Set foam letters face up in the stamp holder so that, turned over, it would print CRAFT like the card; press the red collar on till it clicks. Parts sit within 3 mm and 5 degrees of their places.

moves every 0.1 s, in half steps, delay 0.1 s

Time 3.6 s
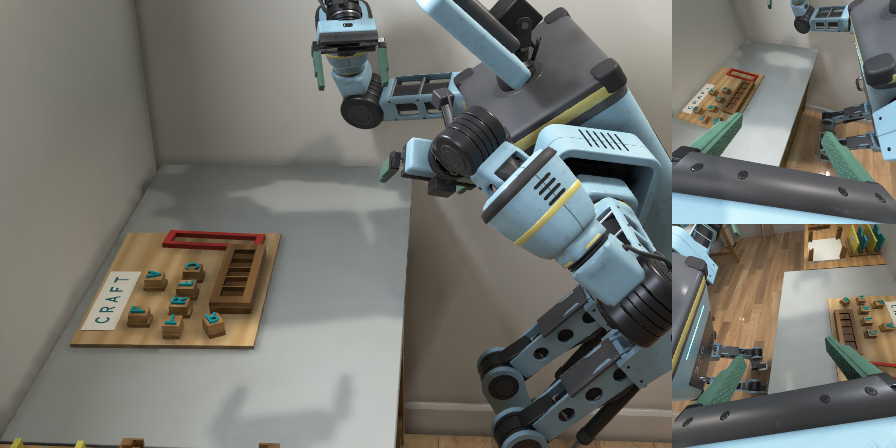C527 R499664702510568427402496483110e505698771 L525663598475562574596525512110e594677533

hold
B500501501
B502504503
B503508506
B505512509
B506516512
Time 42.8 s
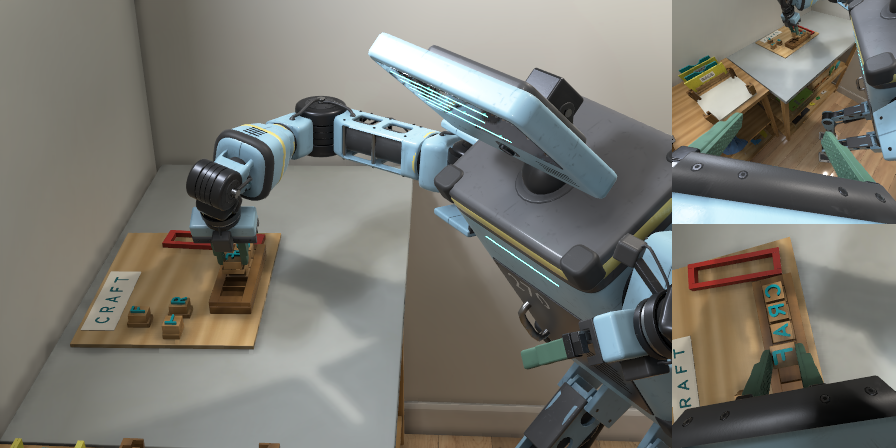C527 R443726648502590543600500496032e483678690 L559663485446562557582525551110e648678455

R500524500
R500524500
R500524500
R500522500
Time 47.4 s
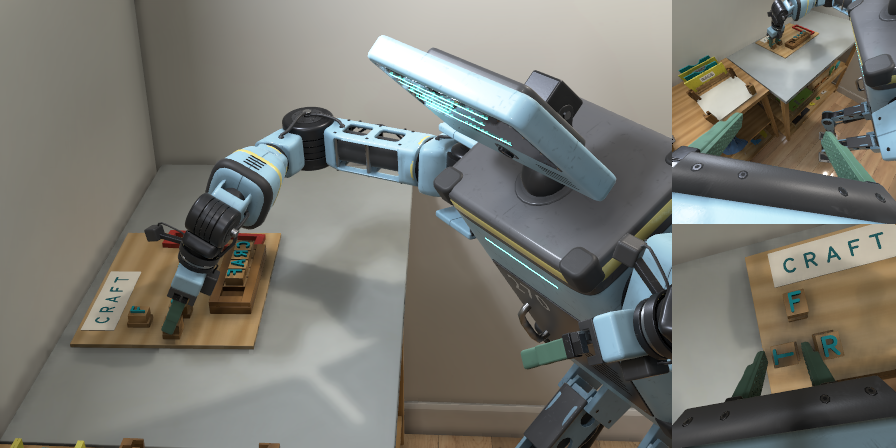C527 R418738616458590503505499600048e478681682 L559663485446562557582525551110e648677455

R500502500
hold
R500500500500500500476
hold
hold
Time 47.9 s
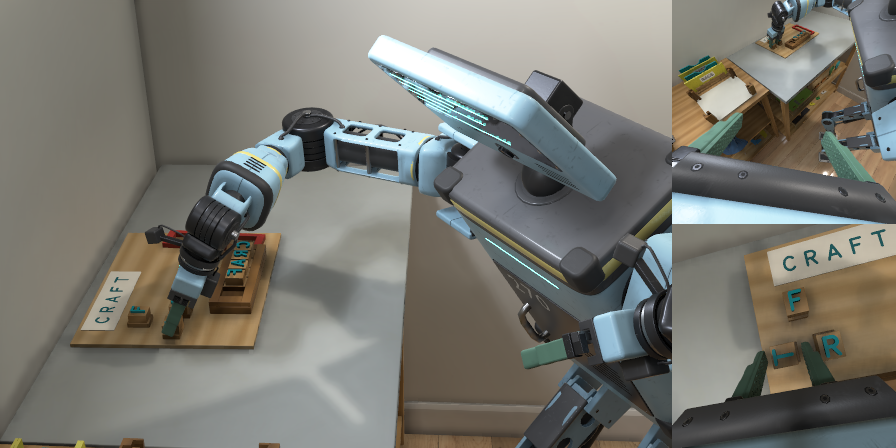C527 R418739616457590503505499600039e478682682 L559663485446562557582525551110e648677455

hold
hold
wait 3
R500476500
R501450502500504500500
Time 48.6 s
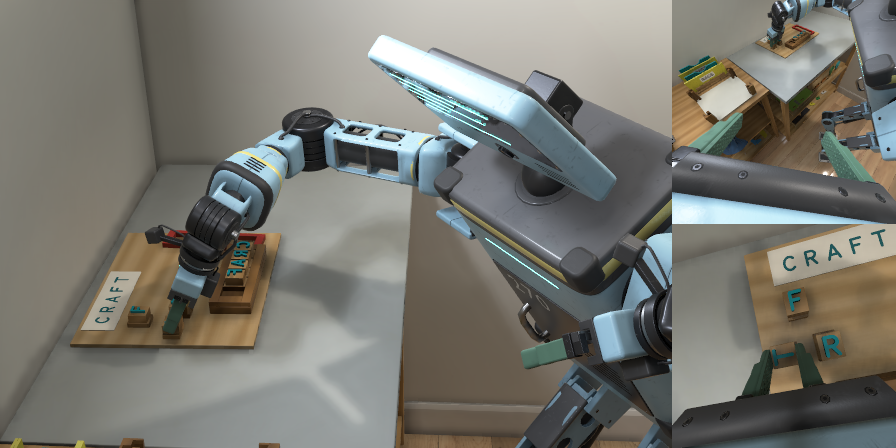C527 R418739616457590503505499600032e478682682 L559663485446562557582525551110e648677455

R508438507500520500500
R514442512500538500500
R520458520500552500500
R527474528500560500500e495484491
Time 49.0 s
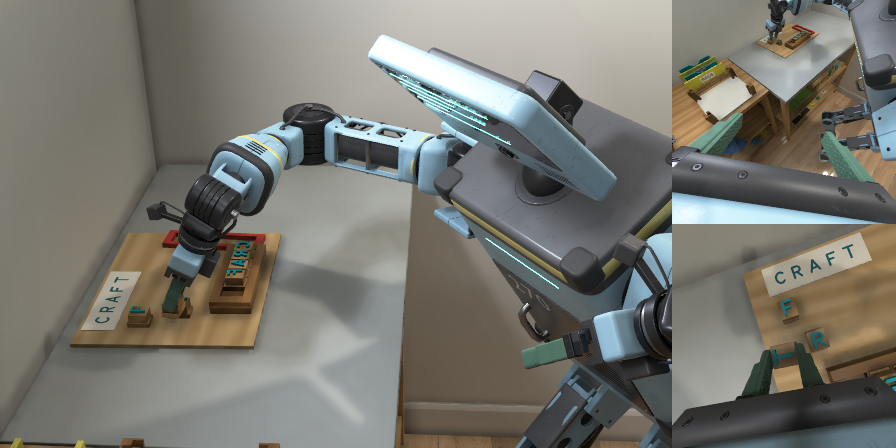C527 R420727617458590509520499598032e478678682 L559663485446562557582525551110e648677455

R532490531500564500500
R533498533500566500500
R534502534500566497500
R534500534500564497500
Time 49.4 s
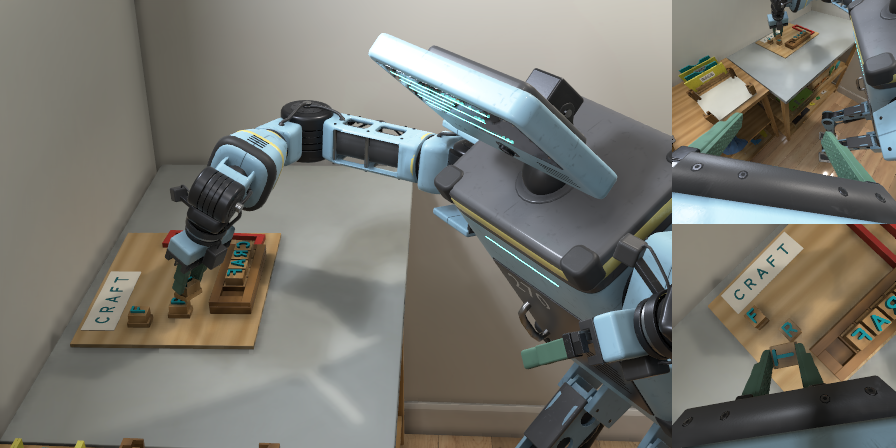C527 R426723624466590527562500578032e477677680 L559663485446562557582525551110e648678455

R535500531500564500500
R535500531500564500500e500496500
R535500531502564499500e501484502
R535502531502564499500e505474506 Le498500501
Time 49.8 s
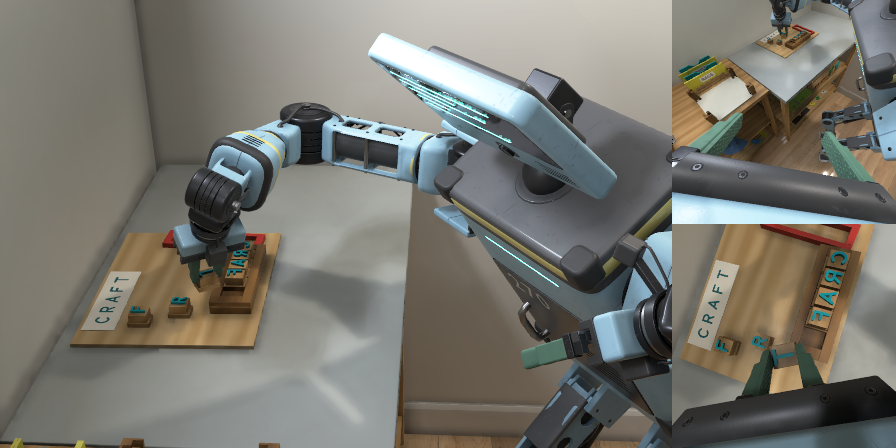C527 R435723632485590541594500535032e477676680 L559663485446562557582525551110e648677455

R535506531500556500500e510474513 Le498500501
R533508533500544500500e514486522
R523510523500526500500e511498517
R510510510
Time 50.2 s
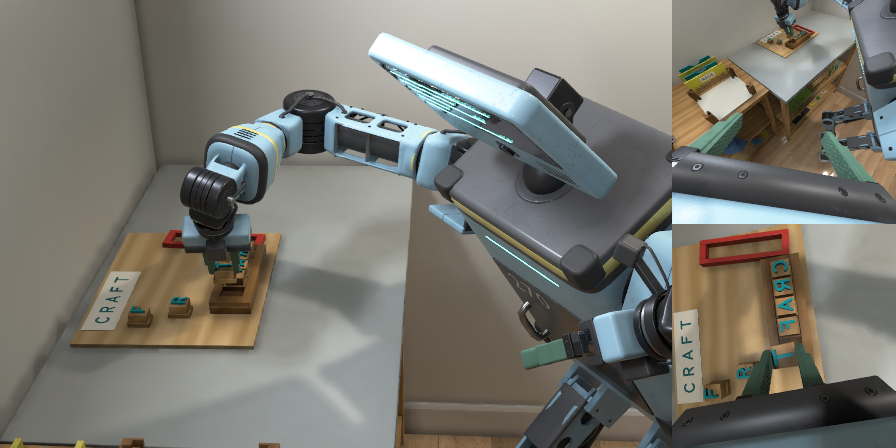C527 R441724638500590544600500500032e479672682 L559663485446562557582525551110e648678455

R504508502
hold
R500500500
hold
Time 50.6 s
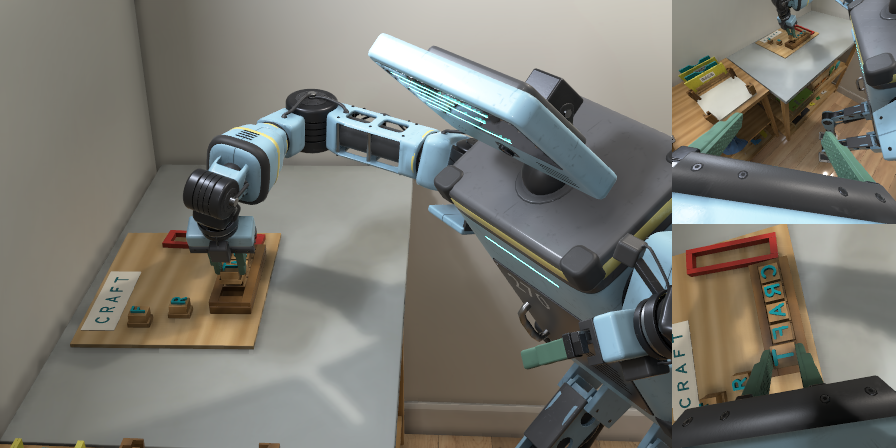C527 R443726640502590544600500496032e480673684 L559663485446562557582525551110e648678455

hold
R500508500
R500518500
R500524500
R500524500
